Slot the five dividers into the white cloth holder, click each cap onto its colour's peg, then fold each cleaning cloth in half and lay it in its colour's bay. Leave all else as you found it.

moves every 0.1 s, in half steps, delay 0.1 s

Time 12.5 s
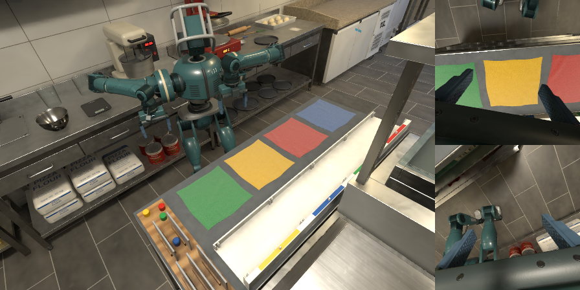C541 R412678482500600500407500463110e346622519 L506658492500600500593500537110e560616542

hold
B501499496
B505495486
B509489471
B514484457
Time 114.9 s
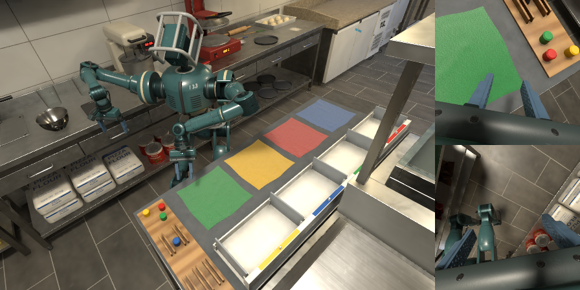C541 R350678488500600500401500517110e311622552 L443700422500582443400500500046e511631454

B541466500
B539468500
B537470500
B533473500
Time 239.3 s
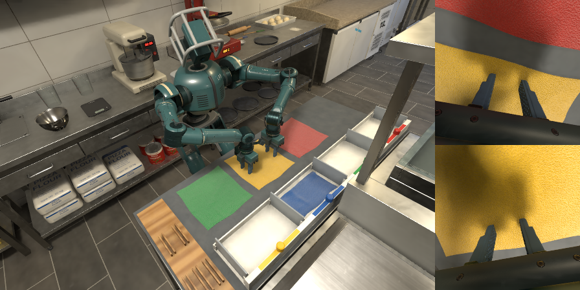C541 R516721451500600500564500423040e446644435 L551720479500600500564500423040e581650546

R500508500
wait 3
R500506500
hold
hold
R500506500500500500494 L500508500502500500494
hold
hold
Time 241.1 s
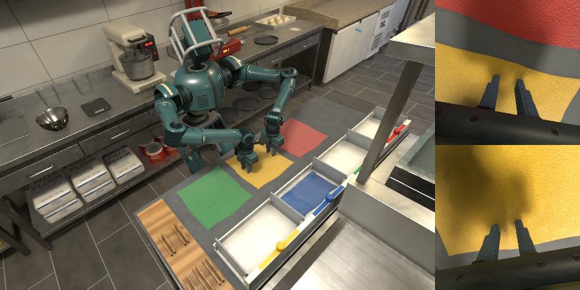C541 R516721451500600500564500423024e446644435 L551720479500600500564500423025e581650546

R498508500
R498508500500500502495 L500508500502500500494
hold
R500506498
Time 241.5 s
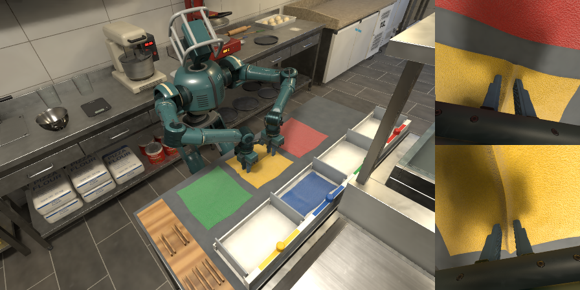C541 R516721451500600500564500423020e447644435 L551720479500600500564500423020e581650546

L500508502
R500508498500500500495 L500508502500500502495
hold
hold
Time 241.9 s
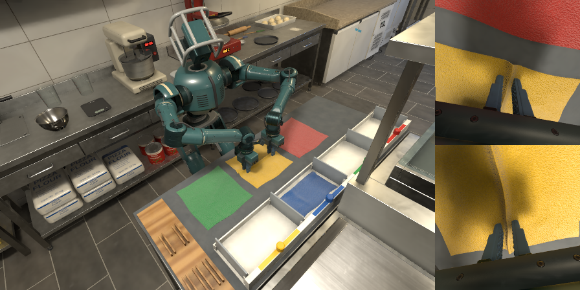C541 R516721451500600500564500423016e447644435 L551720479500600499564500423015e581650546

L500508502502500500500
R498506500500502500494 L500508502502500500494
hold
hold
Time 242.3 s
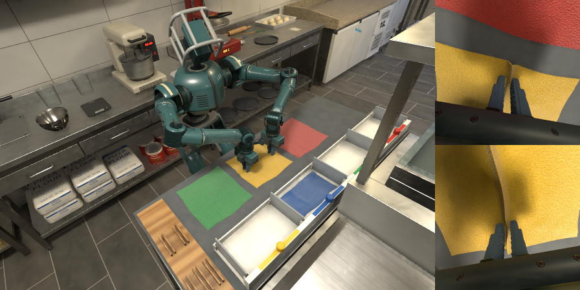C541 R516721451500600500563500423010e446644435 L551720479500600500564500423009e581650546

R500508498
R500508498500500502495 L500506502502500500495
R500506498500500502495 L500508502502500500495
hold
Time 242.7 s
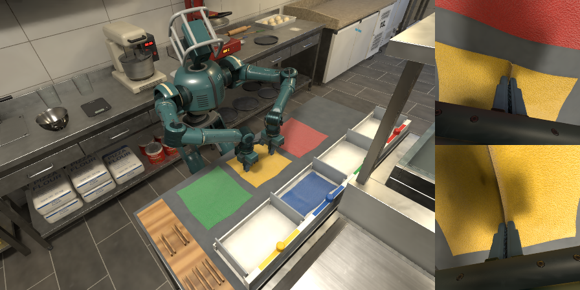C541 R516721451500600500563500423002e447644435 L551720479500600500564500423002e581650546

R498508500
hold
hold
hold
hold
R498506500
hold
R498508500
hold
hold
hold
hold
hold
hold
hold
hold
R498506500
hold
R498508500
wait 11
R498506500
hold
R498508500
L500506502
hold
L500508502
hold
hold
hold
hold
hold
hold
hold
hold
R498506500
hold
R498508500
hold
hold
hold
hold
R498498500 L500498502
R498488500 L500488502
R498474500 L500474500
R498462500 L500462500
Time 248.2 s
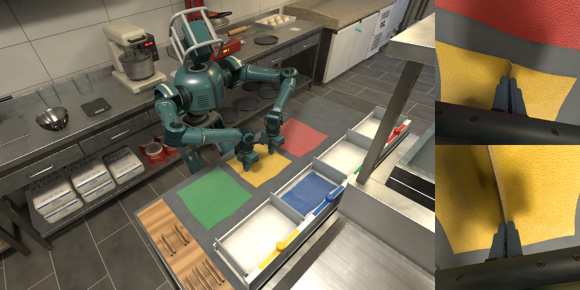C541 R516719451500600500563500423002e446643435 L551718479500600500564500423002e581649546

R500458500500498500500 L500458500
R500458500 L502458500
R500458498 L502458500
R498460500 L500460500
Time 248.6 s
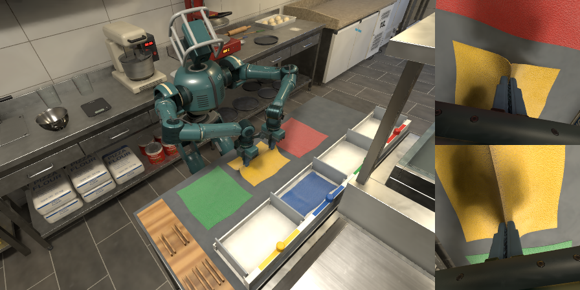C541 R516710451500600500564500423002e445639435 L551709479500600500564500423002e581645547

R500460498 L500460502
R500460500 L500460500
R500460498 L502460500
R500460498 L502460498
